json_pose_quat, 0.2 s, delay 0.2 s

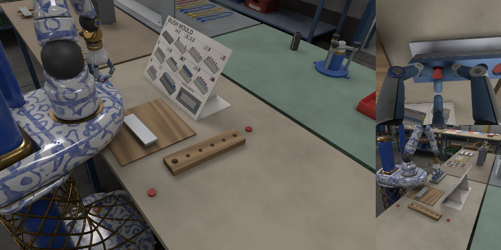R 282 221 76, 1 1 -100, 70 71 1, 20, tips 0 -19 132, 15 8 132, -15 8 133. Base. Camera -237 -722 707, 58 50 -64, 68 -73 3
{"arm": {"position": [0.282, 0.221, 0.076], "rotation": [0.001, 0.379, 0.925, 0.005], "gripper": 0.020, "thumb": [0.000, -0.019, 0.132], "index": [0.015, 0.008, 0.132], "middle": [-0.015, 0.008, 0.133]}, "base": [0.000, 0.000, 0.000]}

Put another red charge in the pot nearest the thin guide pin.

{"arm": {"position": [0.283, 0.221, 0.082], "gripper": 0.023, "thumb": [0.000, -0.020, 0.132], "index": [0.016, 0.010, 0.132], "middle": [-0.016, 0.009, 0.133]}}
